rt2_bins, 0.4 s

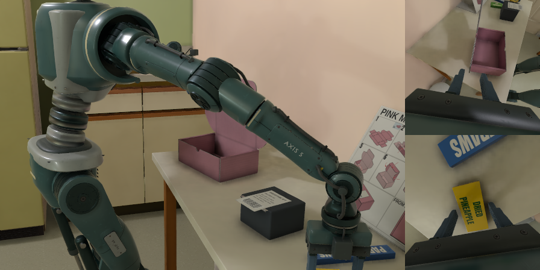R 251 -738 803, 1 2 -100, 81 -58 -1, 71. L 499 173 989, 11 -70 -70, -99 -5 -10, 36. Base. Camera -373 -1259 1320, 51 82 -28, 85 -53 1

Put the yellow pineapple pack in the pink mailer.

0 127 128 120 127 127 128 104 128 128 128 128 128 128 171 128 128 128
